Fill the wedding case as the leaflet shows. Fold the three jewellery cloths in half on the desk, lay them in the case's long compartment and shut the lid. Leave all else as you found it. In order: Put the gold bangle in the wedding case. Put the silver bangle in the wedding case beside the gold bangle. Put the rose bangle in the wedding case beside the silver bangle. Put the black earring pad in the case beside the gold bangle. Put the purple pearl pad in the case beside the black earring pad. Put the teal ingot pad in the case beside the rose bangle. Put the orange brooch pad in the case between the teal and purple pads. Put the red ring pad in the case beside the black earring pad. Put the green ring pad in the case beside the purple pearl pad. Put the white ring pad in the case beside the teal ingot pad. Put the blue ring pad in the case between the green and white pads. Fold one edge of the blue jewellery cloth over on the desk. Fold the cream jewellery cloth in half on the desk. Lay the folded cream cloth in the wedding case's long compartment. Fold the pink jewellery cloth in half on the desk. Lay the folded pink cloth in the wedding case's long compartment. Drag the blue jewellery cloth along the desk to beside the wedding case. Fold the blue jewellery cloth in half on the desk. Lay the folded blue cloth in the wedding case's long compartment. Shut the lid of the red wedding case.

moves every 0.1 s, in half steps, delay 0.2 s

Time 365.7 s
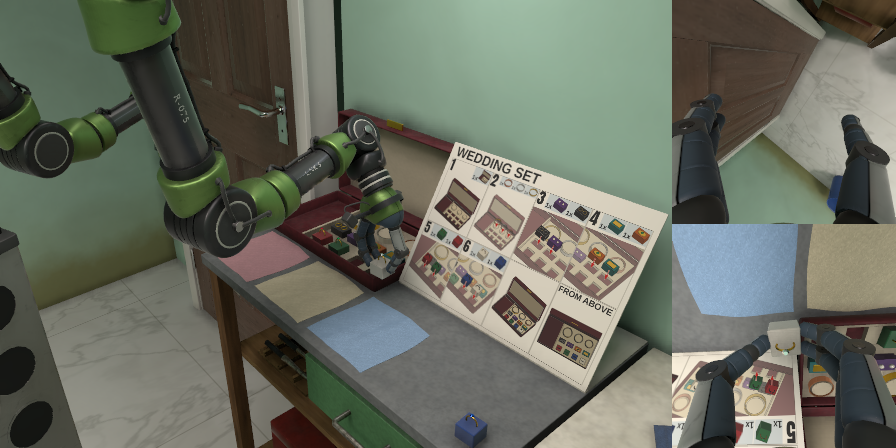C529 R517658502501600500436501577029t500478645i512524646m488524646e452603445 L411653597524588541455548425126t500575645i512426647m488426647e361599513

R489516561502504499500
R493528537
R494538518
R497538505
R498534501
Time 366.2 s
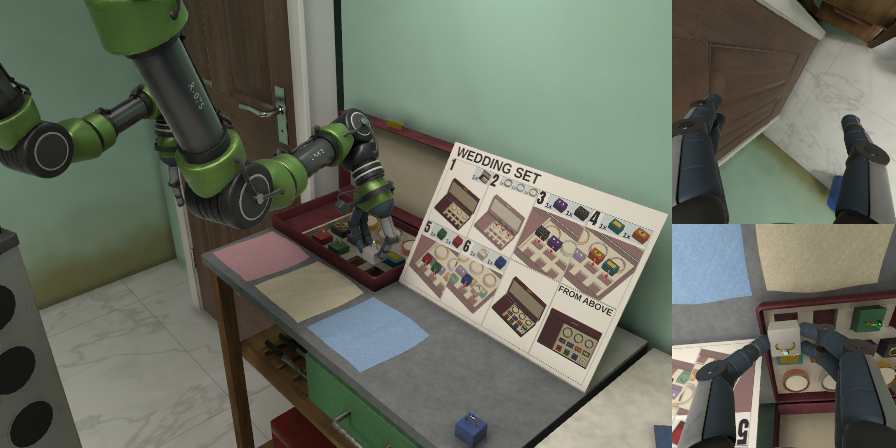C529 R514661517500600500439500579029t500478645i512524646m488524646e457599457 L411653597524588541455548425126t500575645i512426647m488426647e361599513

R500524500
R499516498
hold
R499502498
hold
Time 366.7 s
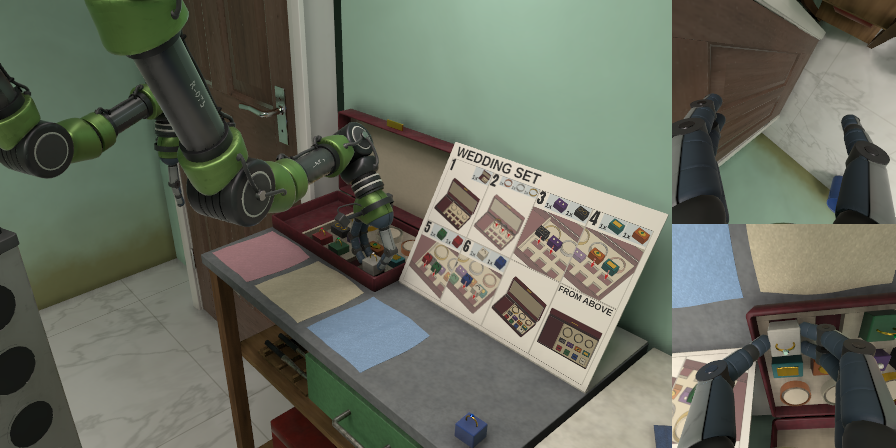C529 R514668517500600500439500579029t500478645i512524646m488524646e458598458 L411653597524588541455548425126t500575645i512426647m488426647e361599513

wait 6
R499500498
R499502498
R499504498
R499504498
R498504499
R498504499
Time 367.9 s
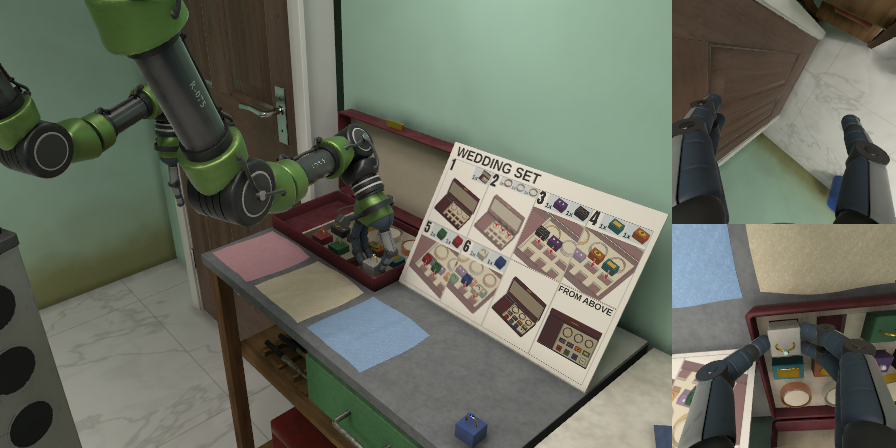C529 R514669517500600500439500579029t500478645i512524646m488524646e458598458 L411653597525588541455548425126t500575645i512426647m488426647e361599513

hold
hold
R499500498
Rt500510498i500490497m500490498
hold
hold
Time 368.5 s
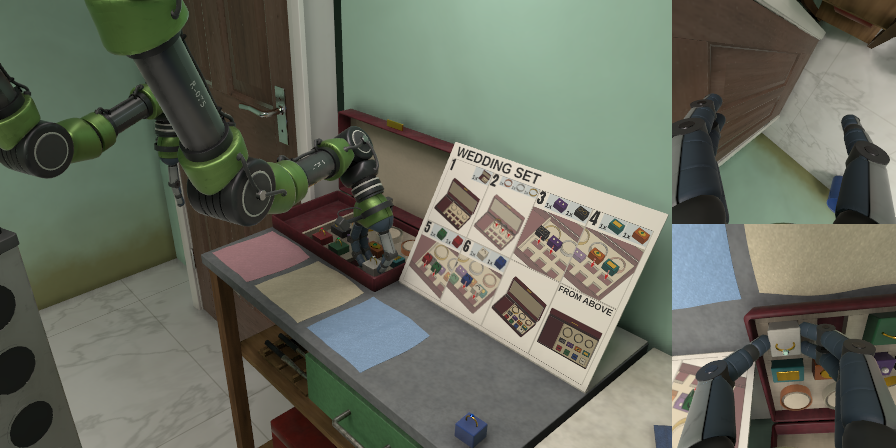C529 R514670517500600500439500579029t500478645i512524646m488524646e458598459 L411653597525588541455548425126t500575645i512426647m488426647e361599513

Rt500505499i500495499m500495499
Rt500500499i500500501m500500499
Rt500499500i500502500m500502500
Rt500497500i500502500m500502500
Rt500497500
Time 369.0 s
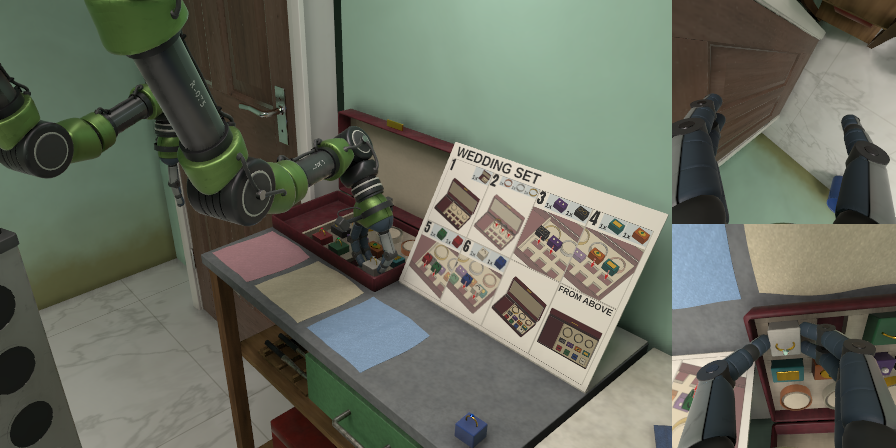C529 R514670517500600500439500579030t500477645i512525647m488525647e458598459 L411653597525588541455548425126t500575645i512426647m488426647e361599513

hold
Rt500497500
Rt500496501
hold
Rt500495501
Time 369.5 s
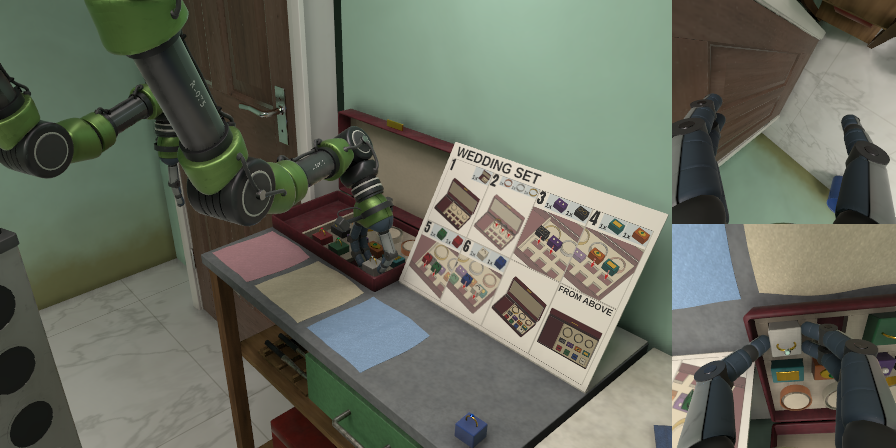C529 R514670517500600500439500579033t500477645i512527647m488527647e458598459 L411653597525588541455548425126t500575645i512426647m488426647e361599513

hold
Rt500495501m500499500
hold
Rt500494501
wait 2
R501498498t500494501
R501494498t500493501
R501490498
R501488496
R501486496
R499484496
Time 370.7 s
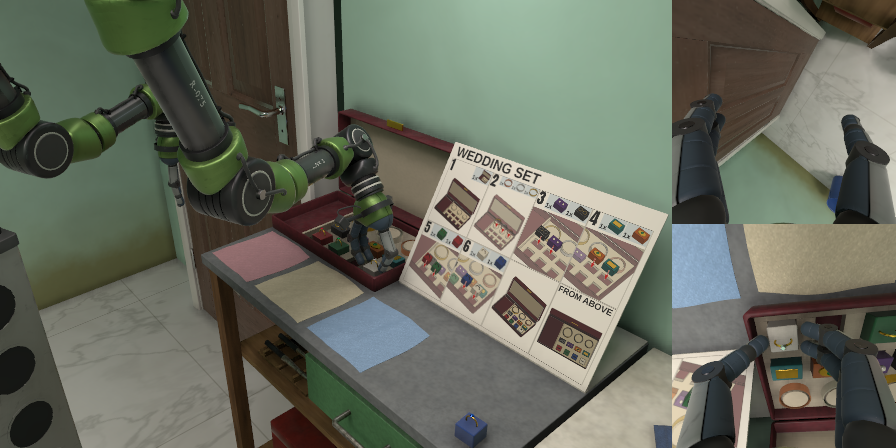C529 R514669517500600500438500579035t500474645i512527647m488526647e458598459 L411653597525588541455548425126t500575645i512426647m488426647e361599513

R499482498t500497501
R499484498t500499501
R499486498t500502500
hold
Rm500501500
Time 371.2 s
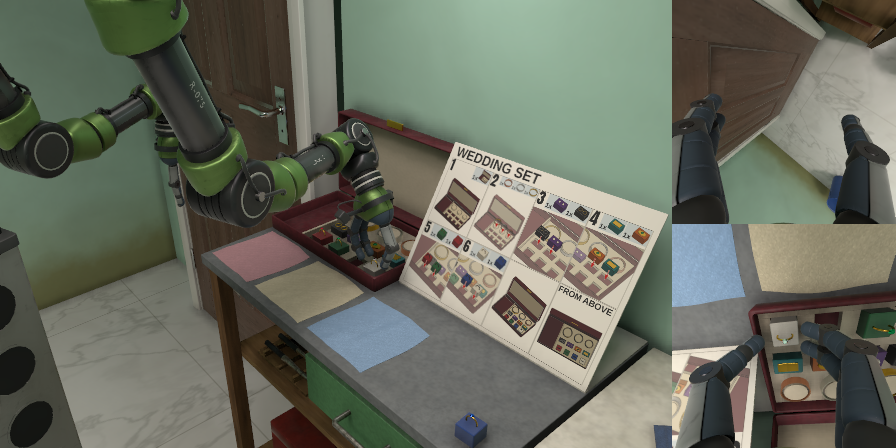C529 R514666517500600500439500579040t500470646i512527647m488526647e457598458 L411653597525588541455548425126t500575645i512426647m488426647e361599513

Rt500501500
Rt500501500
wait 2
R498492499
R495488497
R492478494
R491470488
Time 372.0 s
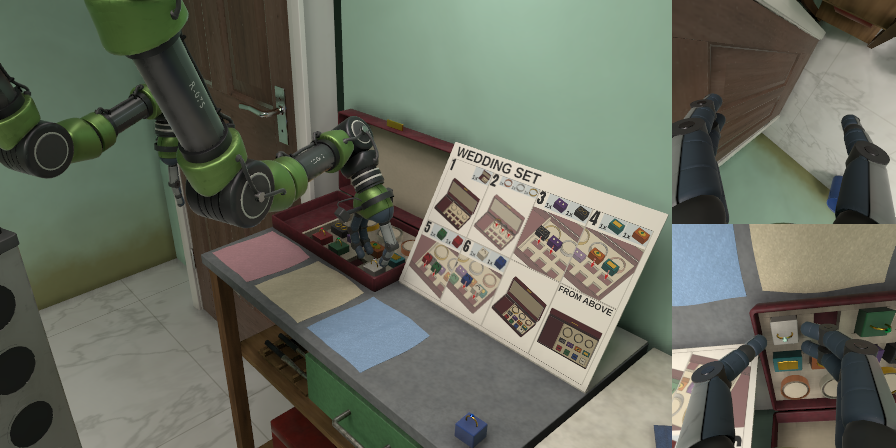C529 R514664517500600500439500579037t500472646i512527647m488527647e457598458 L411653597525588541455548425126t500575645i512426647m488426647e361599513

R492466477
R496470462
R508480442
R517488423
R523496407500498500500
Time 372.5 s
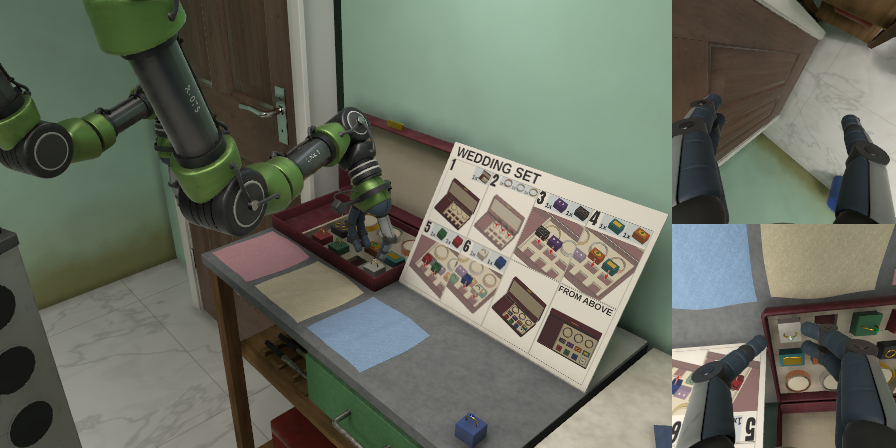C529 R513658513500600500438500579037t500472646i512527647m488527647e455600454 L411653597525588541455548425126t500575645i512426647m488426647e361599513

R527498398
R528498393
R530498393498498501500
R530498393
R530500393
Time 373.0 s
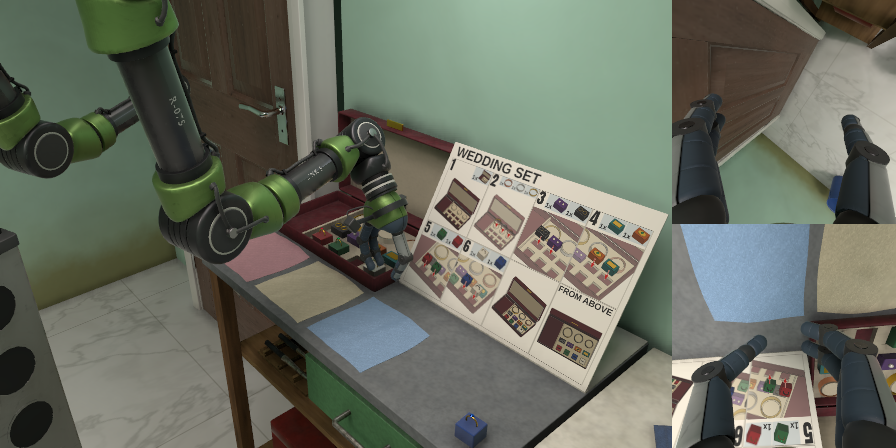C529 R519657492500600501438499578037t500472646i512527647m488527647e450603442 L411653597525588541455548425126t500575645i512426647m488426647e361599513

R530498393499498498500
R530498393499496498500
R528498393
R528498393
R528498393499498498500
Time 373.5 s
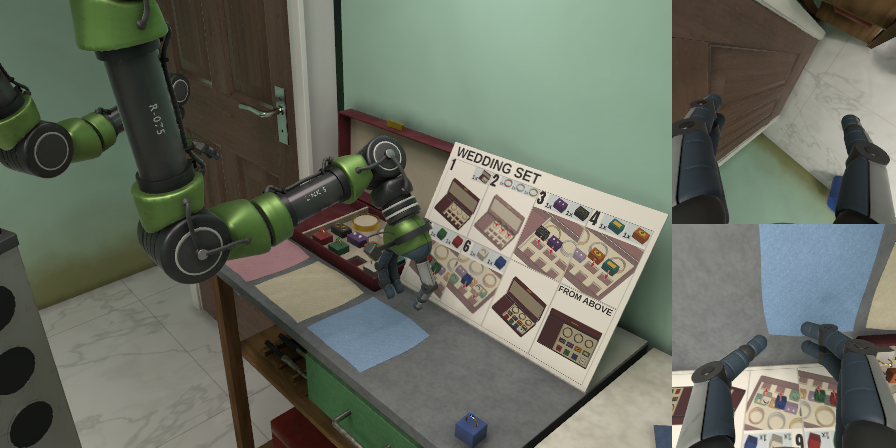C529 R526657468499600500436499577037t500472646i512527647m488527647e444604433 L411653597525588541455548425126t500575645i512426647m488426647e361599513

R530498393
R530498393498498499500
R530498393498498499500
R530498393
R530498393499498498500
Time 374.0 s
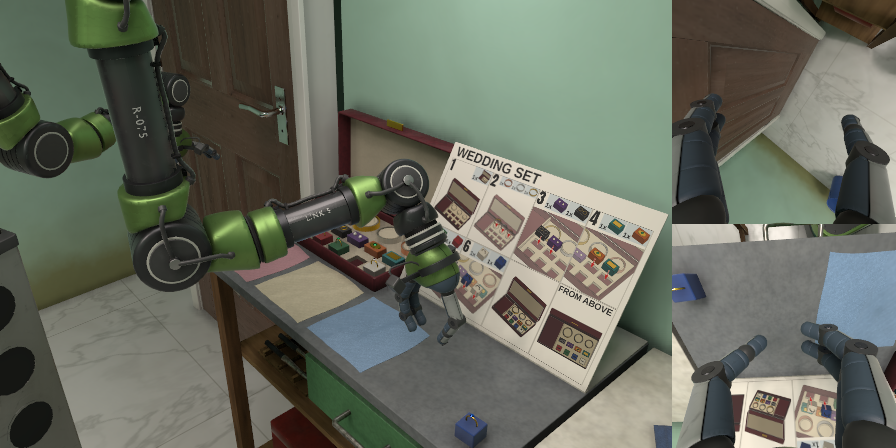C529 R533657445500600500435499576037t500472646i512527647m488527647e440605430 L411653597525588541455548425126t500575645i512426647m488426647e361599513

R528498393
R529500395500496500500
R527504404
R523508415
R515522440
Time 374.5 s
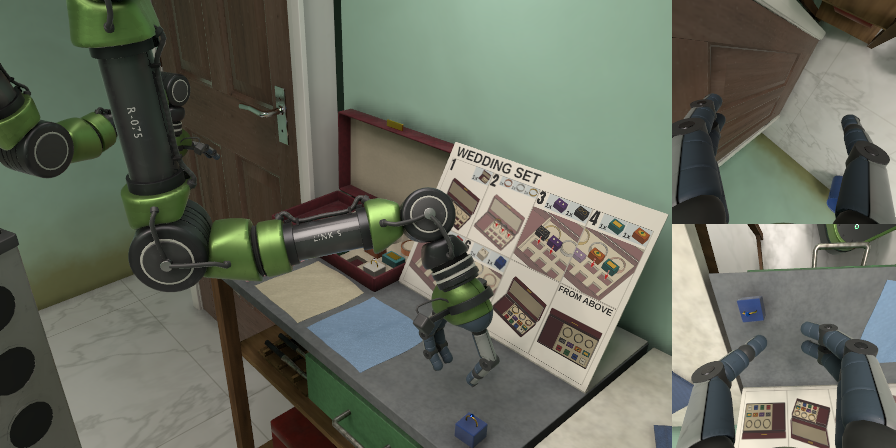C529 R539657421499600501434499575037t500472646i512527647m488527647e441605430 L411653597525588541455548425126t500575645i512426647m488426647e361599513

R507536463498500499500
R502542485
R500540494
R499530498
R498520499
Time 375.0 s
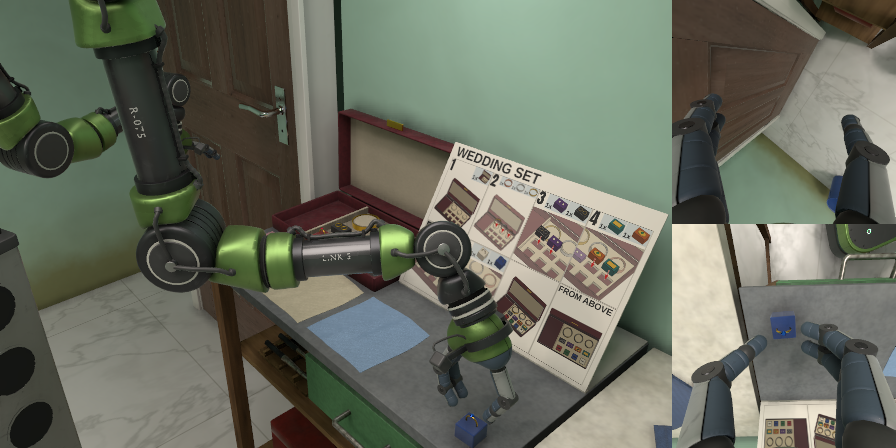C529 R543664411499600500433499574037t500472646i512527647m488527647e445604429 L411653597524588541455548425126t500575645i512426647m488426647e361599513

hold
hold
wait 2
R498500501t500498500i500502500m500502500
R498502501
R498506499
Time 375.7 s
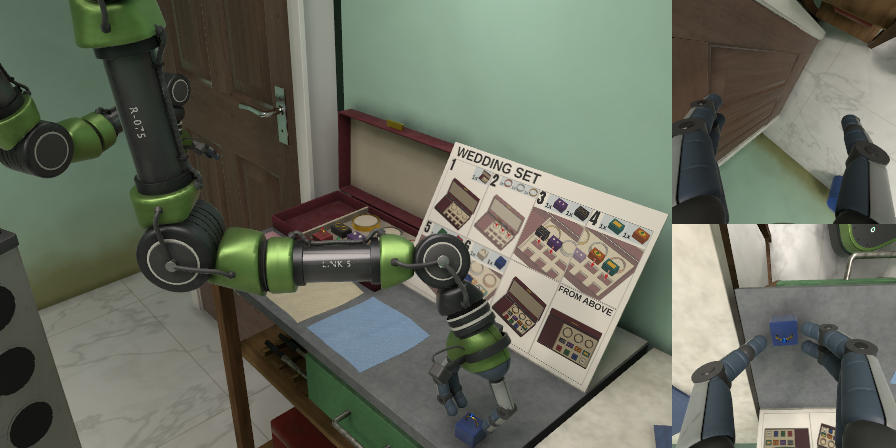C529 R543668411500600500433500574037t500472646i512527647m488527647e445604429 L411653597524588541455548425126t500575645i512426647m488426647e361599513

R499510498
R499514498
R500516500
R498516501
R498514501
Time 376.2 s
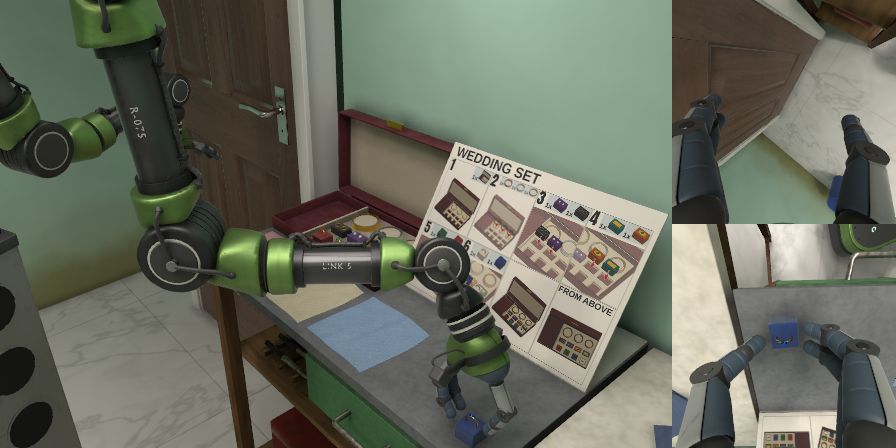C529 R543669411500600500433500574041t500470646i512528647m488529647e445604429 L411653597524588541455548425126t500575645i512426647m488426647e361599513

R498510499
R498506499
hold
hold
hold
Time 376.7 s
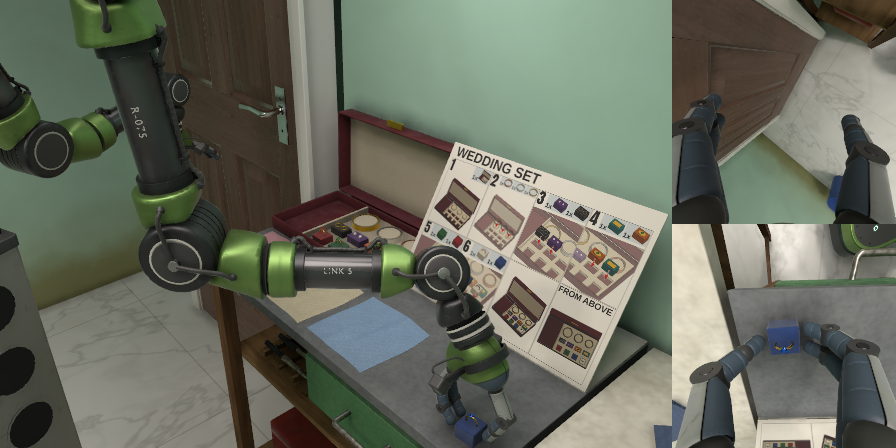C529 R543673411500600500433500574041t500470646i512529647m488529647e445604429 L411653597524588541455548425126t500575645i512426647m488426647e361599513

Rt500506500i500494500m500495500
hold
Rt500506500i500494500m500495500
Rt500506500i500494500m500495500
Rt500502499i500498499m500499499
Rt500505498i500495498m500496499
Rt500510496i500492497m500493498
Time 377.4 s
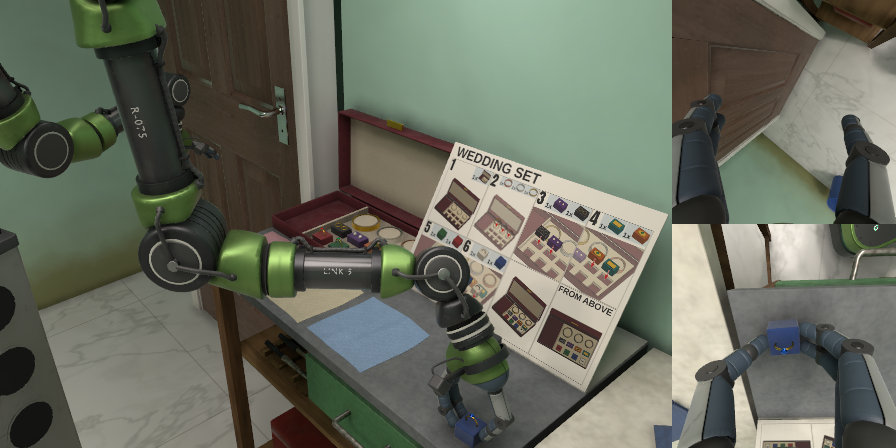C529 R543673411500600500433500574031t500476646i512524647m488524647e445604429 L411653597524588541455548425126t500575645i512426647m488426647e361599513

Rt500512496i500490497m500491498
hold
hold
hold
hold
R498494499
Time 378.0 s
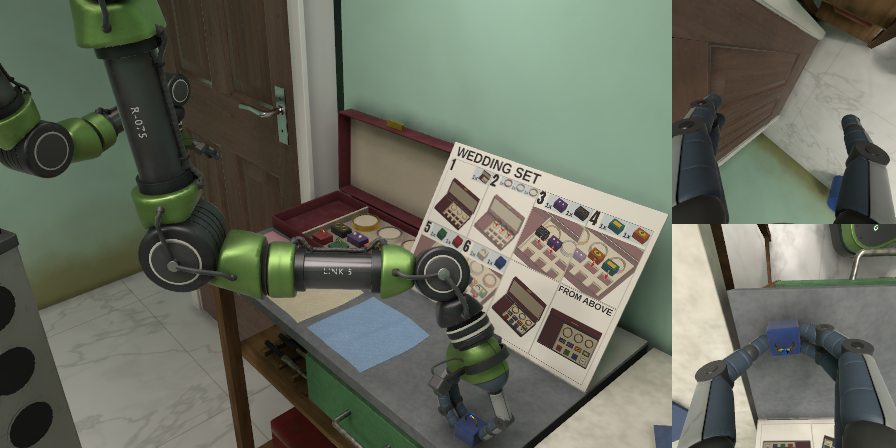C529 R543673411500600500433500574029t500477645i512523647m488523647e445604429 L411653597524588541455548425126t500575645i512426647m488426647e361599513

R498490499
R498482499
R498472501
R498460501
R499452502
R494450510
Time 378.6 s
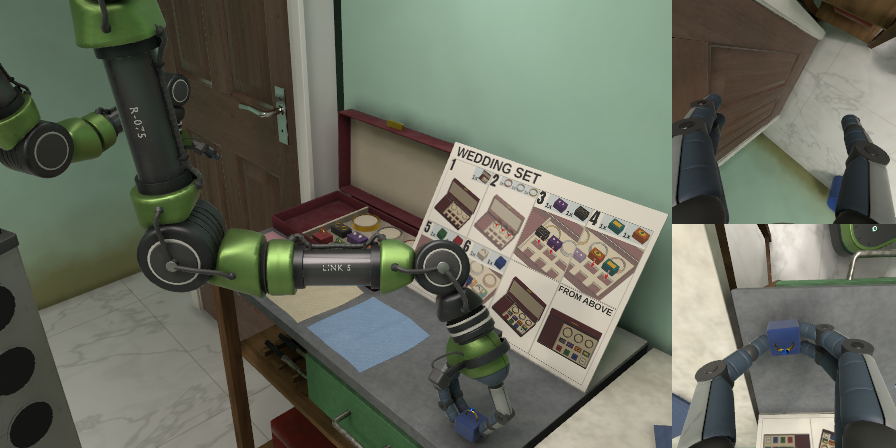C529 R543669411500600500433500574029t500477645i512523647m488523647e445604429 L411653597524588541455548425126t500575645i512426647m488426647e361599513

R491454523
R483466546
R477480570
R469490589500502500500
R466494598
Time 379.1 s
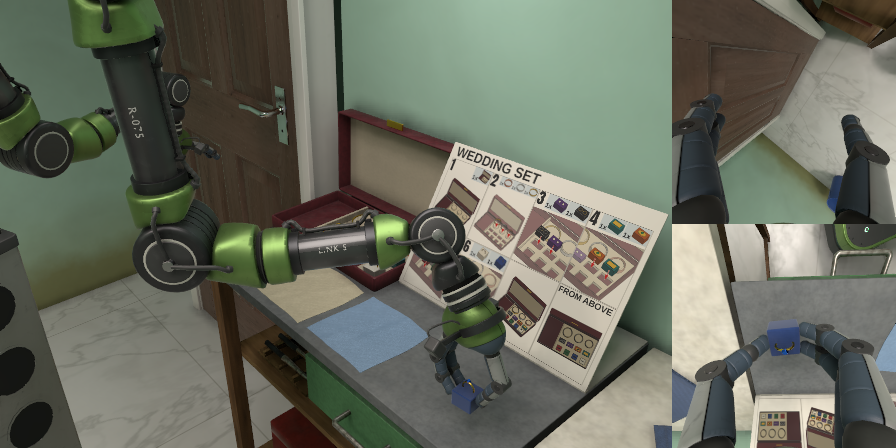C529 R541660416500600500433500574029t500477645i512523647m488523647e443605429 L411653597524588541455548425126t500575645i512426647m488426647e361599513

R465496602
R465498604502502501500
R465498604
R465498604502502501500
R465498604
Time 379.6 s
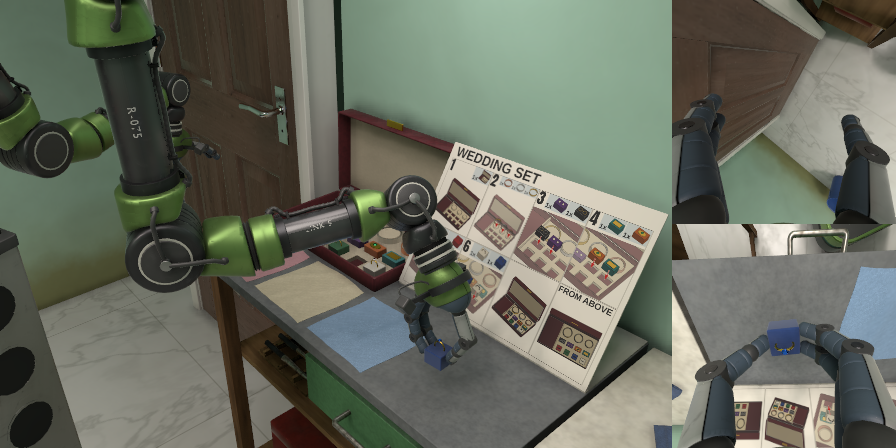C529 R534659439500600499434501575029t500477645i512523647m488523647e439605429 L411653597524588541455548425126t500575645i512426647m488426647e361599513

R465496604500502500500
R465496604
R465496604502502501500
R465498604502502501500
R465498604
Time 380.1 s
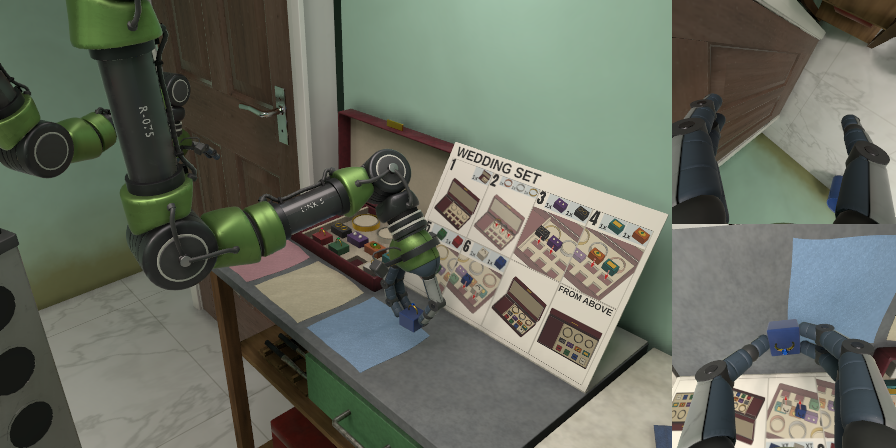C529 R526659462501600499435501576029t500477645i512523647m488523647e441605430 L411653597524588541455548425126t500575645i512426647m488426647e361599513

R465498604501502502500
R467496604
R465496604502502501500
R465496604502502499500
R465496604
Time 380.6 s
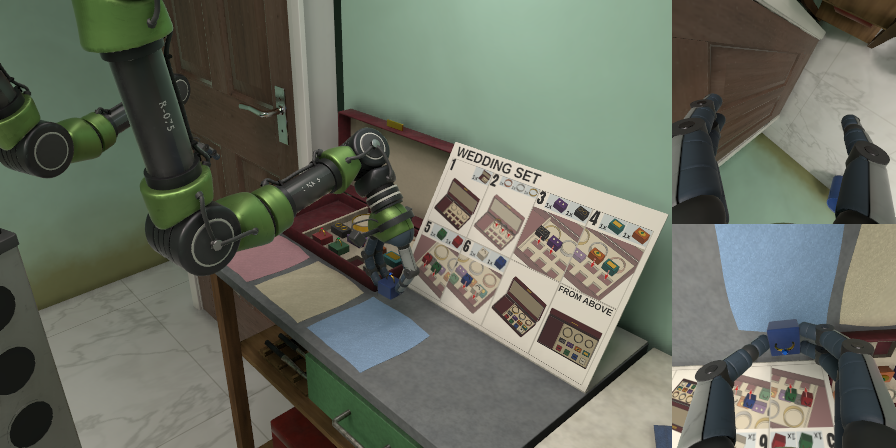C529 R519658486500600499436501577029t500477645i512523647m488523647e447604437 L411653597524588541455548425126t500575645i512426647m488426647e361599513

R465496604501502502500
R465496604501502502500
R465496604
R466496600502502499500
R468498593
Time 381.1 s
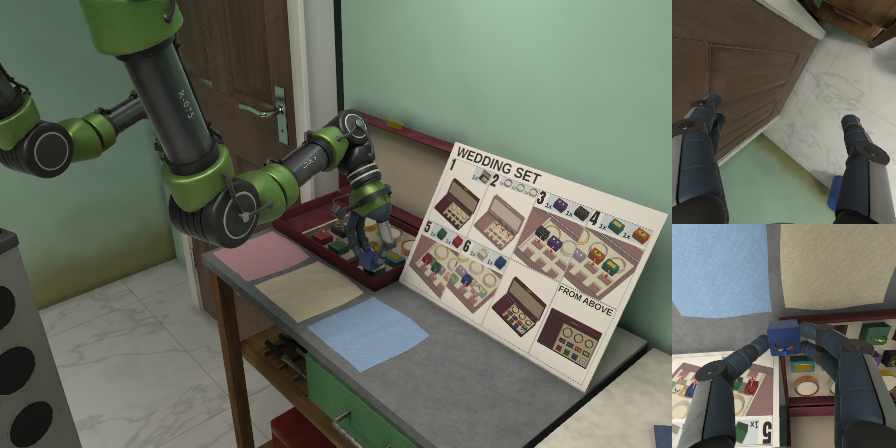C529 R511658509500600499438501578029t500477645i512523647m488523647e453602449 L411653597524588541455548425126t500575645i512426647m488426647e361599513

R474506575502502501500
R480516557
R488528534
R494536518t500510497m500491497
R497538505
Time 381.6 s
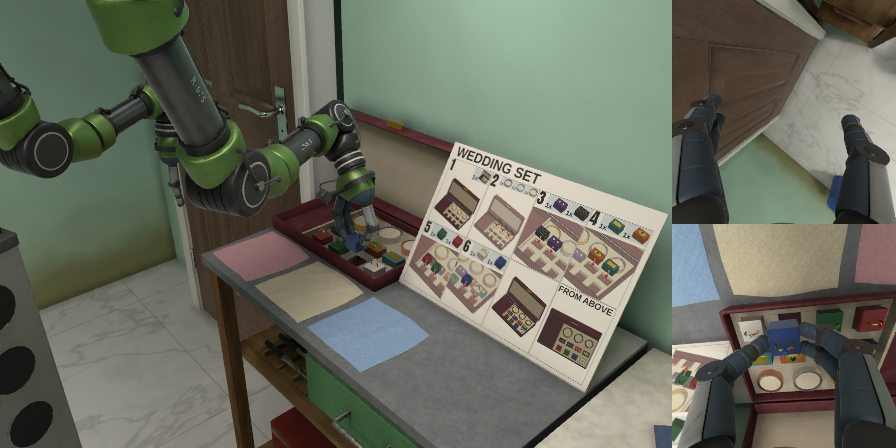C529 R506660527500600500439500579029t500477645i512523647m488523647e456597463 L411653597524588541455548425126t500575645i512426647m488426647e361599513

R498534501
R498526499
R499516498
R499506498
hold
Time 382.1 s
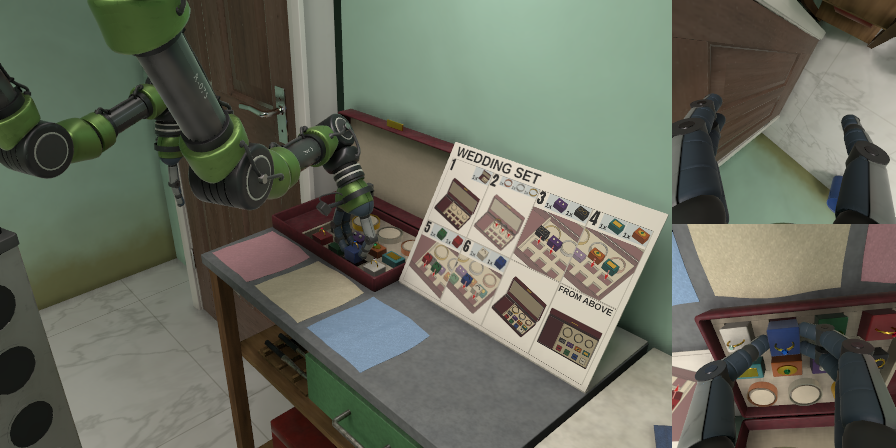C529 R505667529500600500439500579029t500477645i512523647m488523646e457595466 L411653597525588541455548425126t500575645i512426647m488426647e361599513

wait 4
R499500498
hold
R499500498
R499502498
R499504498
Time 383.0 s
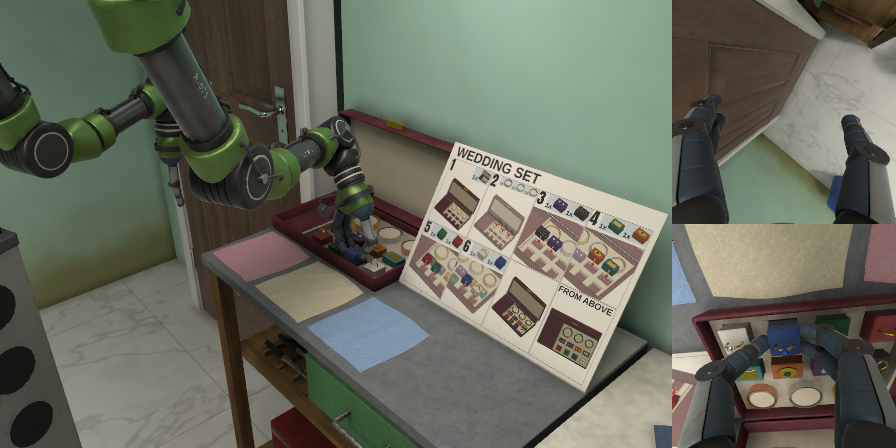C529 R505668529500600500439500579029t500477645i512523647m488523646e457595466 L411653597525588541455548425126t500575645i512426647m488426647e361599513

R499506498
R499504498
R499504498
R499504498
R498506499
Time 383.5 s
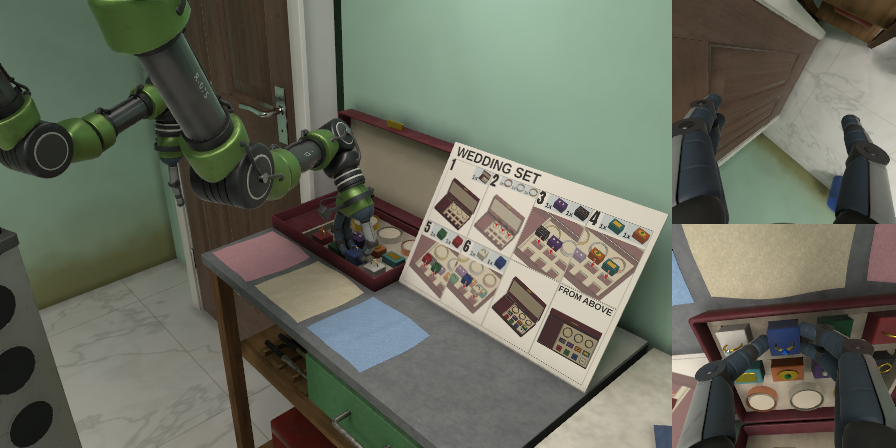C529 R505669529500600500439500579029t500477645i512523647m488523646e457595466 L411653597525588541455548425126t500575645i512426647m488426647e361599513

hold
hold
R499500498
hold
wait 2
Rt500505499i500495499m500495499
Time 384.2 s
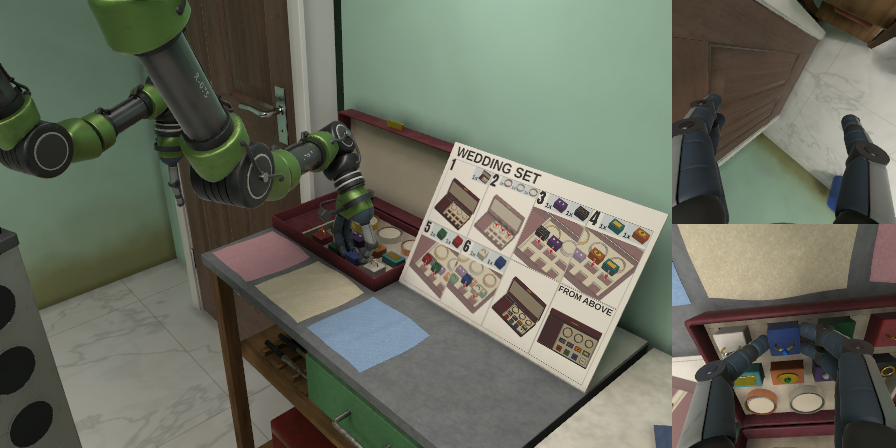C529 R505671529500600500439500579029t500477645i512523647m488523646e457595466 L411653597525588541455548425126t500575645i512426647m488426647e361599513

Rt500501500i500499500m500499500
Rt500499500i500502500m500502500
Rt500498500i500503500m500503500
Rt500498500i500503500
hold
Rt500498500
hold
